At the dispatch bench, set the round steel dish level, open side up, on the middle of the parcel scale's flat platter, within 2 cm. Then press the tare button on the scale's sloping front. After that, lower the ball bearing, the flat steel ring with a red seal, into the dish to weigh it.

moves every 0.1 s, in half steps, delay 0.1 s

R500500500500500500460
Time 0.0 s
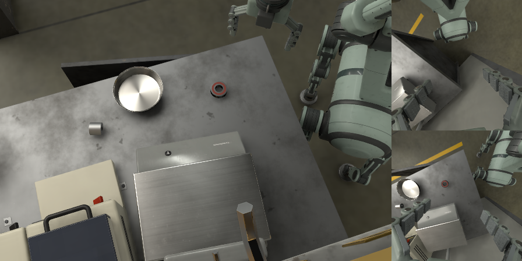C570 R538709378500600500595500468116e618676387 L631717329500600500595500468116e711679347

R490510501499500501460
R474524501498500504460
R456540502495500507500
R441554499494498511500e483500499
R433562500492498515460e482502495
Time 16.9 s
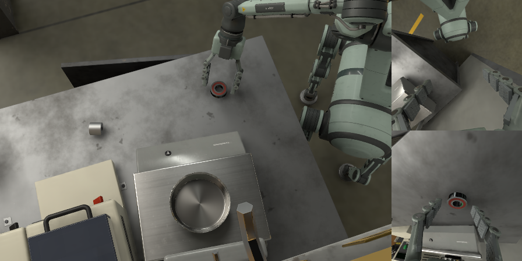C570 R519785386485587453595500469075e589682383 L631717329500600500595500468116e711679347

hold
R499498501500502503460
R500500500500500503460
R500500500500500500490
R500500500499500499490
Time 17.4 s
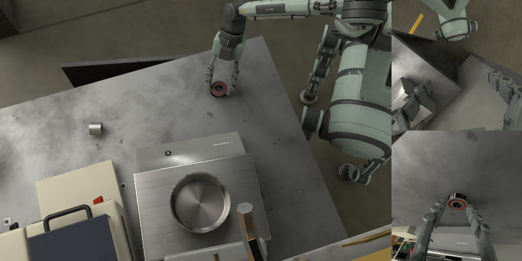C570 R519785386484587453595501468051e589682383 L631717329500600500595500468116e711679347

R500500500500500500490
hold
hold
R500480497
R499458493
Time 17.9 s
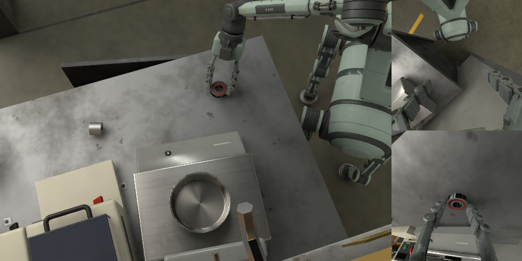C570 R519785386484587453595500468051e590682382 L631717329500600500595500468116e711679347

R497438479e542494493
R494426460e548496487
R490430437e545504476
R488442420e537512470
R486452411500502500500e530516468
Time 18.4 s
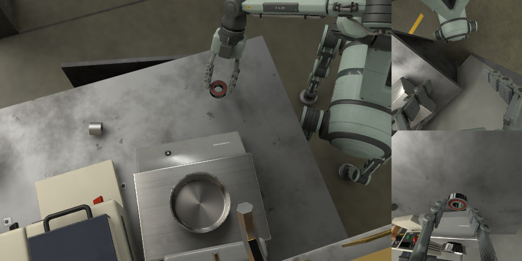C570 R517768375484587453595500468051e602682376 L631717329500600500595500468116e711679347

R484456407e523516469
R484458407e517518471
R486458408497502500500e513518475
R487458407e509518476
R486456408e501518477
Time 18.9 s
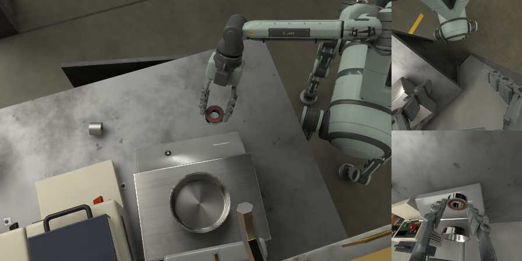C570 R513755349484587454594500466051e607688368 L631717329500600500595500468116e711679347

R484458407e497518479
R484462407499502501500e491518478
R485468404e486520478
R485476401e480524478
R483488400e473528476
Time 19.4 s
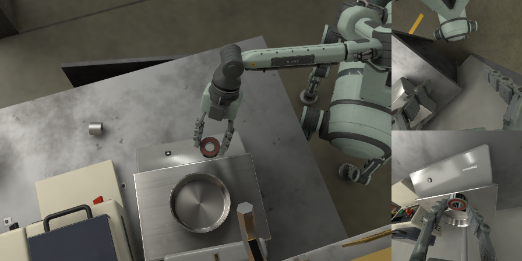C570 R509745322483587454594500466051e603694361 L631717329500600500595500468116e711679347

R483498403e470532476
R485518414e473534476
R487536428e479534476
R490542450e486528481
R493540471e494520487
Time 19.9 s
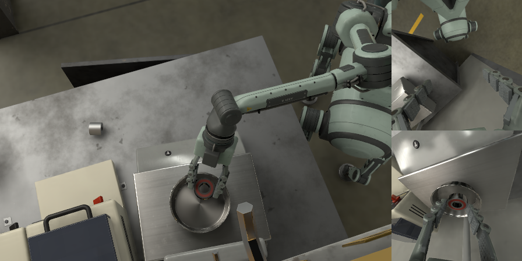C570 R506750298483587454594500466051e596703355 L631717329500600500595500468116e711679347

R496522490
R499506499
hold
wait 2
R500504503
R500508503
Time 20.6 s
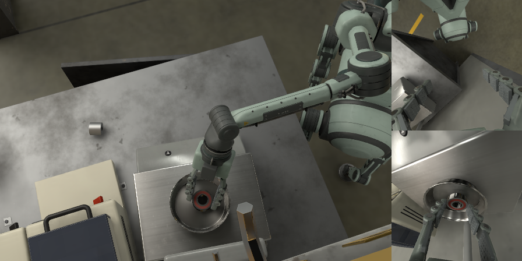C570 R505754296483587453594500466051e595705354 L631717329500600500595500468116e711679347

R500508500
R500508500
R500508500
R500510500
R500500500
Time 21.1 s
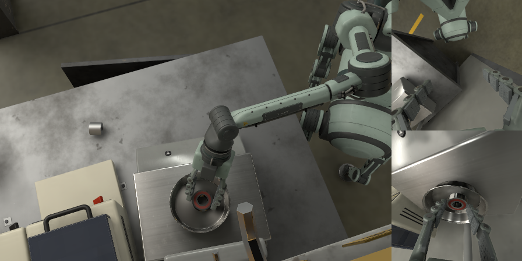C570 R505756296483586453594500466051e596705353 L631717330500600500595500468116e711679347

hold
hold
hold
hold
hold
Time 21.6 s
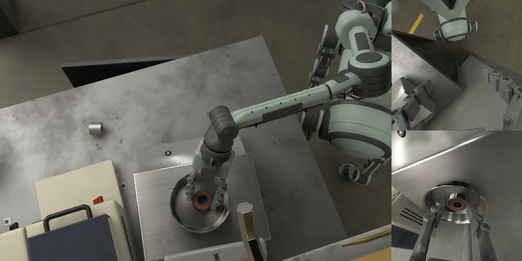C570 R505756296483587453594500466051e596705353 L631717329500600500595500468116e711679347

R500500500500500500510
hold
hold
hold
hold
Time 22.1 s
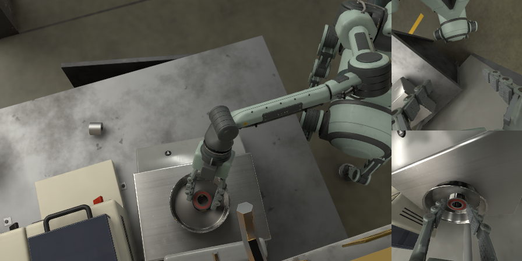C570 R505756296483587453594500466052e596705353 L631717329500600500595500468116e711679347

hold
R501496501
R502478506
R505452514
R511432530
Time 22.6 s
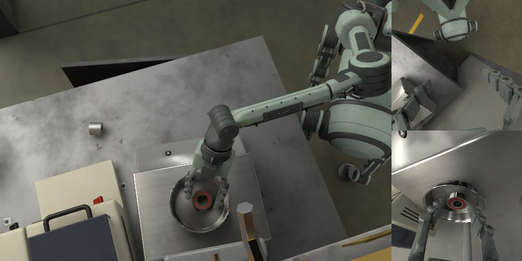C570 R505752297483587453594500466061e596703355 L631717329500600500595500468116e711679347

R518426548500502500540
R527438567500500500540
R531454577500500500540
R526468568501500499540e535466528
R518480551501500499540
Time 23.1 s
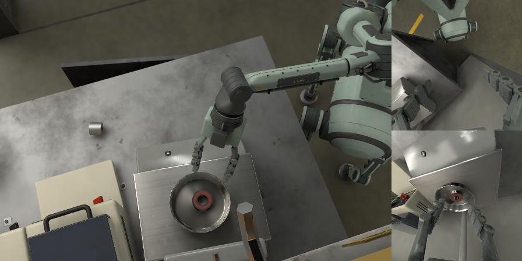C570 R512736313482586453594500465063e605693362 L631717329500600500595500468116e711679347

R510492526501500499540
R502500509501500499537
hold
hold
hold
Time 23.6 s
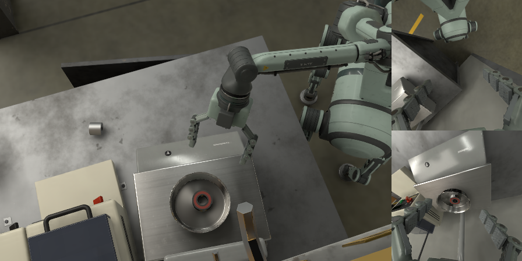C570 R513734318483587453594500465116e607692363 L631717329500600500595500468116e711679347

hold
hold
hold
hold
hold
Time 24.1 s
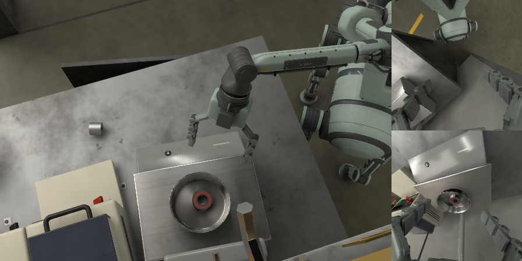C570 R513734318483587453594500465116e607692363 L631717329500600500595500468116e711679347

hold
hold
hold
hold
hold
